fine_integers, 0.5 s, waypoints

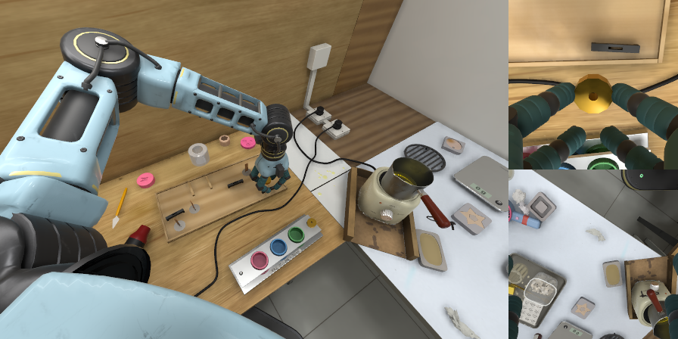R 271 -411 470, 0 0 -100, 0 100 0, 112, tips 19 -66 131, 19 66 131, -19 66 131, -19 -66 131. L 459 146 116, 1 1 -100, 78 -63 0, 23, tips 18 19 131, 19 -20 131, -19 -13 129, -19 13 130. Base. Head 26 51. Camera 120 32 628, 56 27 -78, 44 -90 0
27093,-41129,47010,-20,-31386,-16,11170,1858,-6585,13116,1857,6570,13121,-1857,6570,13121,-1857,-6569,13121,45865,14620,11590,-28321,-13450,-212,2273,1839,1936,13121,1857,-1957,13134,-1857,-1329,12932,-1857,1343,12966,0,0,0,4502,8986

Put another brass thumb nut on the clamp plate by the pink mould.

27108,-41132,47010,-19,-31406,-8,11170,1858,-6583,13116,1857,6567,13123,-1857,6567,13123,-1857,-6567,13123,34301,5349,9471,-26389,-16879,-93,814,1839,1444,12935,1857,-1011,12830,-1857,-1099,12865,-1857,1101,12875,9,13,4,4396,8939
